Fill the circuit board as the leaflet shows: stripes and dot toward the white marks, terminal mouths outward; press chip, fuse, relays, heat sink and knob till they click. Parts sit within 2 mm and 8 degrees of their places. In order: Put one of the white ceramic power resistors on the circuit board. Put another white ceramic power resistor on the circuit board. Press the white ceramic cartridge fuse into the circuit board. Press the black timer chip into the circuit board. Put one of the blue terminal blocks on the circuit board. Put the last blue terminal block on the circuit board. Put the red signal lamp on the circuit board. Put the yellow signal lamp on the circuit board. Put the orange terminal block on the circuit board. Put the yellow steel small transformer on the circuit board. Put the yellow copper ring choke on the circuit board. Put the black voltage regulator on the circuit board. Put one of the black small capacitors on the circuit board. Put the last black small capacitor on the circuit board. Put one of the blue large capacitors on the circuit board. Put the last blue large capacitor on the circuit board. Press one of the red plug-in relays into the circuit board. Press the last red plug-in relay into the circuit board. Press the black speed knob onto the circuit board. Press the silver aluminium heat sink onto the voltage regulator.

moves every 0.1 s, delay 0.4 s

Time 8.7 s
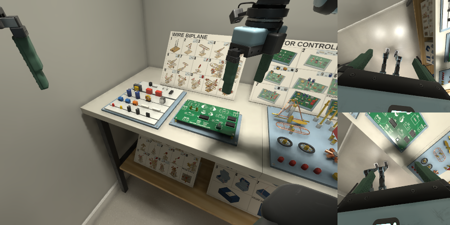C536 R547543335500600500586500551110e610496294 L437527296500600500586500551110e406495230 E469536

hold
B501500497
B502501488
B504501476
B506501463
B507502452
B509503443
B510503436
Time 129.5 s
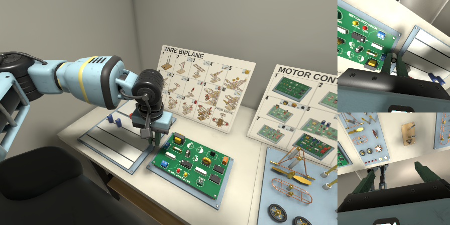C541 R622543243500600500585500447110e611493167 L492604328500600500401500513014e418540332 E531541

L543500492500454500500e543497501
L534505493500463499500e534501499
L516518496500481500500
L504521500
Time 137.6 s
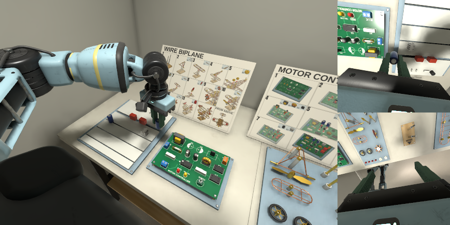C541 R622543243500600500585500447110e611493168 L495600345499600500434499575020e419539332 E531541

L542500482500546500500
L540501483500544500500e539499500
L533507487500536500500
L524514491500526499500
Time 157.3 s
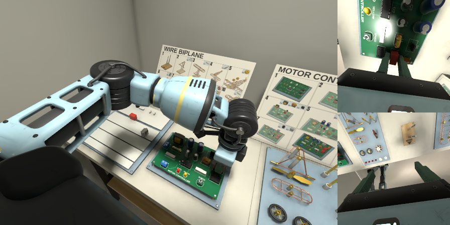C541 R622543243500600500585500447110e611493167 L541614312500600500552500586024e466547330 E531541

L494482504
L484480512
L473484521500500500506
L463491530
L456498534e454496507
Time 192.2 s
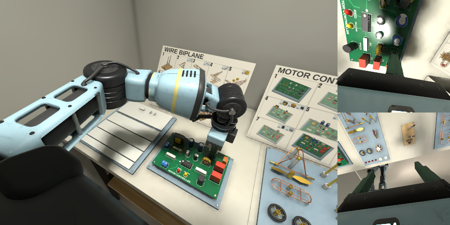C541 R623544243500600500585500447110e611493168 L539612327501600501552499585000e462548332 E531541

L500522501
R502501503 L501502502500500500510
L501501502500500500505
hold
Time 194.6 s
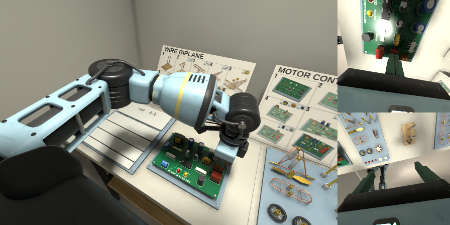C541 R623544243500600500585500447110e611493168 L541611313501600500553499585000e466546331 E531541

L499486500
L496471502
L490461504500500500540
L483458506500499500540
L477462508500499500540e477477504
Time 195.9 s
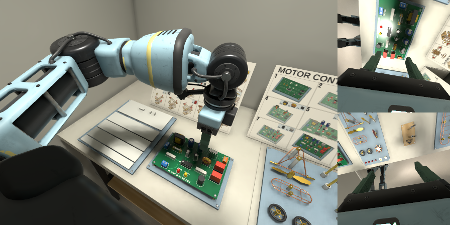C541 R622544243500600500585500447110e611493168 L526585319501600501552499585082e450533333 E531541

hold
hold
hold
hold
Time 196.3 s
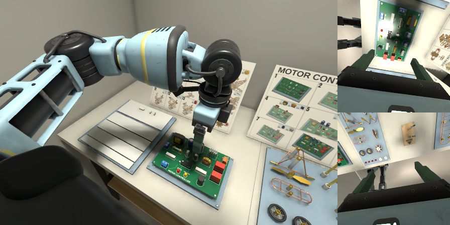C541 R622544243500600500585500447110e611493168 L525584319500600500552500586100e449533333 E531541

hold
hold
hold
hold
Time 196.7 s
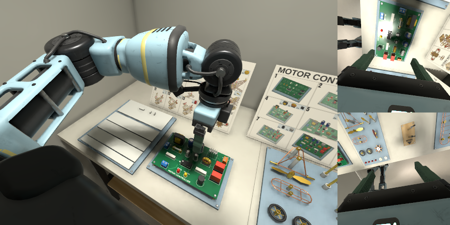C541 R622544243500600500585500447110e611493168 L525584319500600500552500586100e449533333 E531541

hold
hold
hold
hold
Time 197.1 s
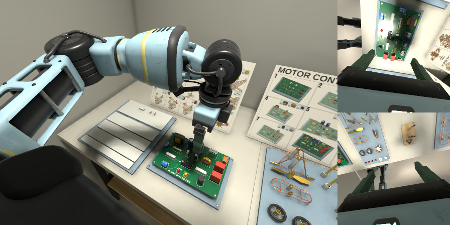C541 R622544243500600500585500447110e611493168 L525584319500600500552500586100e449533333 E531541

done
